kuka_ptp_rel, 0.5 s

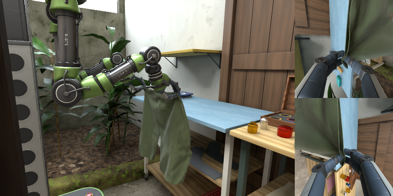R joints 13 -11 131 7 -101 -19, 510 -263 943, 86 12 -50, 49 7 87, 0, tips 0 -7 146, 12 6 147, -12 4 147. L joints -25 -8 128 -6 -100 15, 511 74 943, 86 -12 -50, -49 7 -87, 0, tips 0 6 147, 12 -6 148, -12 -7 148. Torso joints 613. Base. Camera -25 -926 1073, 49 85 -18, 87 -50 0

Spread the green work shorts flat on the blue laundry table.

R: PTP_REL {A1 -0.11, A2 0.41, A3 0.67, A4 -0.01, A5 -1.06, A6 0.24}
L: PTP_REL {A1 0.00, A2 0.39, A3 0.68, A4 -0.02, A5 -1.07, A6 -0.11}
SET_torso({t1 -44.9})
